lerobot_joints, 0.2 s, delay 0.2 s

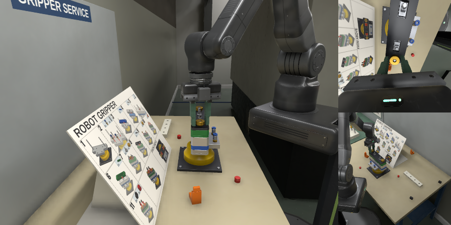R joints -86 38 102 0 40 -65, 149 413 963, 0 0 -100, -49 -87 0, 32. Torso joints 543. Base. Camera -294 848 1201, 77 -55 -32, -59 -81 -3
{"j1.pos": -86.5, "j2.pos": 37.5, "j3.pos": 102.5, "j4.pos": 0.4, "j5.pos": 39.7, "j6.pos": -64.8, "grip.pos": 29, "t1.pos": 543.0, "forward.pos": 0.0, "left.pos": 0.0, "turn_left.pos": 0.0}

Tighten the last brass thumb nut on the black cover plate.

{"j1.pos": -86.5, "j2.pos": 37.6, "j3.pos": 102.3, "j4.pos": 0.3, "j5.pos": 40.3, "j6.pos": -113.7, "grip.pos": 29, "t1.pos": 543.0, "forward.pos": 0.0, "left.pos": 0.0, "turn_left.pos": 0.0}
